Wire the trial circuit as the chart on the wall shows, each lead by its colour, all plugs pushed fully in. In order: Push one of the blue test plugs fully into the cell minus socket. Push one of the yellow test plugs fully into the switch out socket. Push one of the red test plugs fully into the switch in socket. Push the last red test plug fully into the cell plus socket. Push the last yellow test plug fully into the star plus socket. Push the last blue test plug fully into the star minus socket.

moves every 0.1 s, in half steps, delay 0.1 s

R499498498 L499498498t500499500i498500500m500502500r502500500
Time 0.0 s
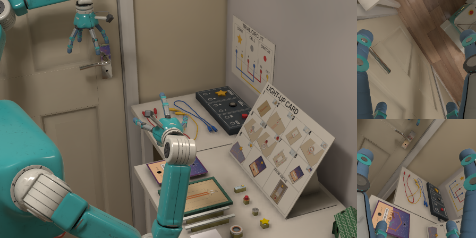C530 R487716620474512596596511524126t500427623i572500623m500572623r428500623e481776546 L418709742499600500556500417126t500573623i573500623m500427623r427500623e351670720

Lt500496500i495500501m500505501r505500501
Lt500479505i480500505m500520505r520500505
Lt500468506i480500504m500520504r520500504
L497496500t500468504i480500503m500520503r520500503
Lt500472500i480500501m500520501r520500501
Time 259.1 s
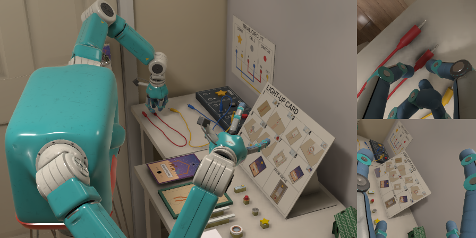C530 R534687550530512595594511469126t500427623i572500623m500572623r428500623e481738476 L474787765491598518456480587000t500525623i513500623m500517579r487500623e429685744

L499512498523498513500
L499516498526498515500
L500514500526498513500
L500512500522498511500
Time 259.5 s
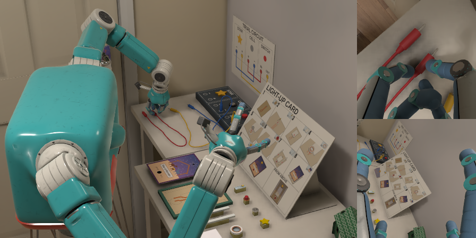C530 R534687550530512595594511469126t500427623i572500623m500572623r428500623e481738476 L474790766481592534457461582000t500525623i513500623m500517579r487500623e428697745

L498506501515498508500
L497502499509498504500
hold
L500498500
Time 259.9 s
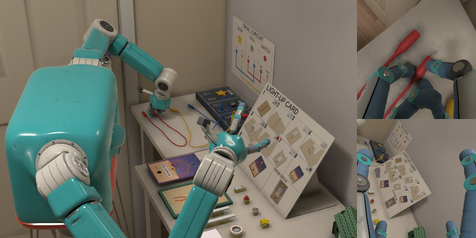C530 R534687550530512595594511469126t500427623i572500623m500572623r428500623e481738476 L474792766476587543458451576000t500525623i513500623m500517579r487500623e429701745

Li501500500
hold
L500502500i501500500
L500504500i501500500
L500504500
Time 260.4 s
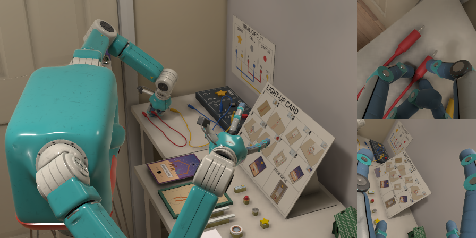C530 R534687550530512595594511469126t500427623i572500623m500572623r428500623e481738476 L474792766476587543458451576000t500525623i514500623m500517579r487500623e429702745

Li501500501r499500501
L500504500
Li500500502r499500502
Li499500502r498500502
L497502499r497500502
L497500499
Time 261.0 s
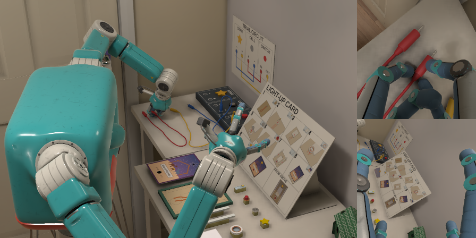C530 R534687550530512595594511469126t500427623i572500623m500572623r428500623e481738476 L474791766476587543458451576000t500525623i513500624m500517579r487500624e429702745

hold
Li502500498r500500498
Li505500499
Li507500499r499500498
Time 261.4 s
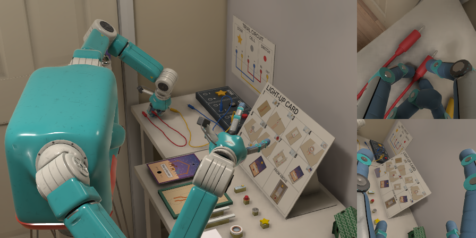C530 R534687550530512595594511469126t500427623i572500623m500572623r428500623e481738476 L474792766476587543458451576000t500525623i513500623m500517579r487500623e429702745

Lr499500498
Li504500501r499500500
Li492500500r506500501
Lr507500500
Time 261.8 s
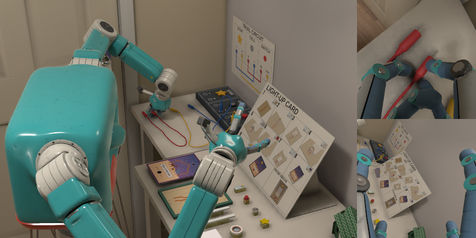C530 R534687550530512595594511469126t500427623i572500623m500572623r428500623e481738476 L474792766476587542458451576000t500525623i517500623m500517579r487500622e429702745

Lr505500501
hold
hold
hold
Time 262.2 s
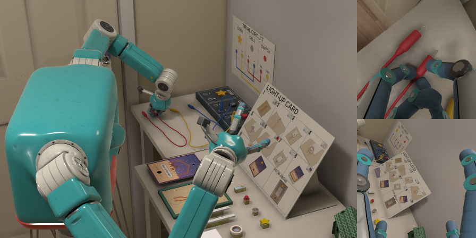C530 R534687550530512595594511469126t500427623i572500623m500572623r428500623e481738476 L474792766476587543458451576000t500525623i510500623m500517579r492500623e429702745

Li497500500r500500501
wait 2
Lr499500501
Lr499500500
hold
Lr499500499
L499496503r499500499
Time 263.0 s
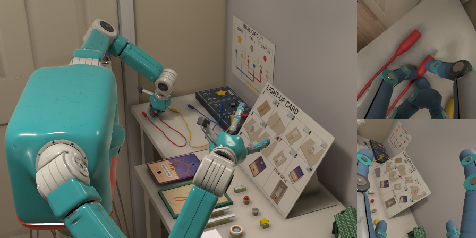C530 R534687550530512595594511469126t500427623i572500623m500572623r428500623e481738476 L474791766476587543458451576000t500525623i509500623m500517579r491500623e429701745

L499490503
L500484500r501500499
L499482498499502498500i498500499r502500499
L497486499r501500500
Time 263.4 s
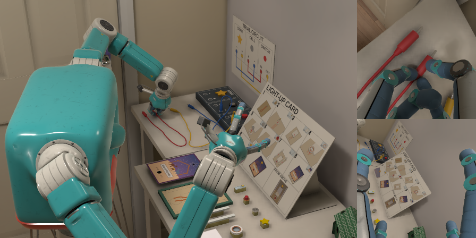C530 R534687550530512595594511469126t500427623i572500623m500572623r428500623e481738476 L474790766477587543458452577000t500525623i507500623m500517579r491500622e429699745

L498492501r501500501
L500496500
hold
hold
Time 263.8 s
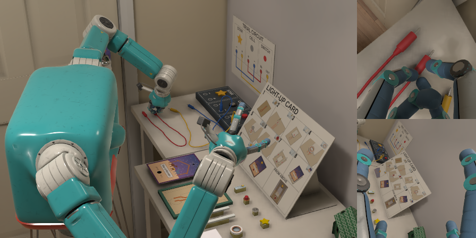C530 R534687550530512595594511469126t500427623i572500623m500572623r428500623e481738476 L474788766477588542458452577000t500525623i506500622m500517579r492500623e429698745

Lt500522500i508500501r493500500
Lt500531501
Lt500530500r494500500
Lt500528495i504500500
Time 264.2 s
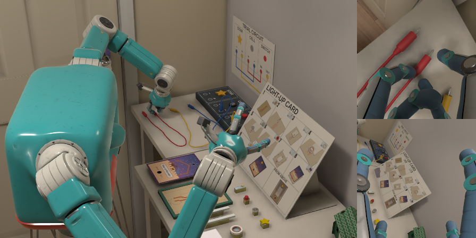C530 R534687550530512595594511469126t500427623i572500623m500572623r428500623e481738476 L474788766477588542458452577022t500553624i513500623m500517579r486500623e429698745

Lt500526493
Lt500520493
Lt500513495
Lt500510496
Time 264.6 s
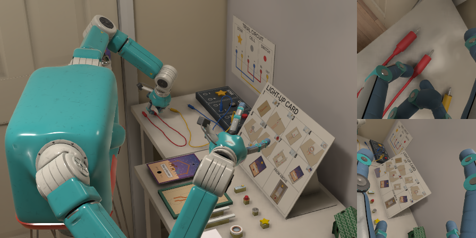C530 R534687550530512595594511469126t500427623i572500623m500572623r428500623e481738476 L474788766477588542458452577049t500579617i515500623m500517579r485500623e429698745

Lt500507497
Lt500507497
Lt500506497
Lt500506497
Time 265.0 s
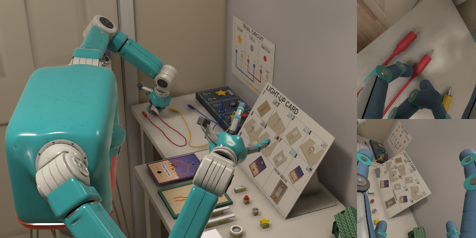C530 R534687550530512595594511469126t500427623i572500623m500572623r428500623e481738476 L474788766477588542458452577058t500589613i515500623m500517579r485500623e429698745

Lt500492505i502500500r498500500
Lt500466514
Lt500465513r499500500
Lt500464508
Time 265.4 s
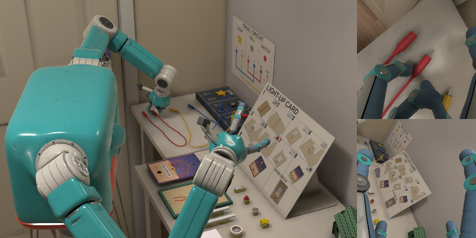C530 R534687550530512595594511469126t500427623i572500623m500572623r428500623e481738476 L474788766477588542458452577033t500563624i516500623m500517579r484500623e429698745

Lt500464500
Lt500471497
hold
Lt500493498
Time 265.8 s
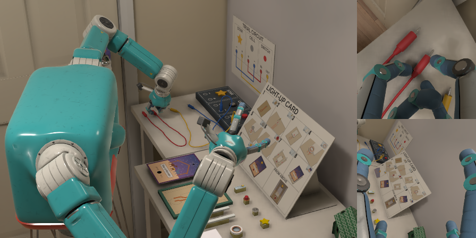C530 R534687550530512595594511469126t500427623i572500623m500572623r428500623e481738476 L474788766477588542458452577000t500527624i517500623m500517579r484500623e429698745

hold
hold
L496500505504498503500
L496504509507498505500
L495510512509500504500
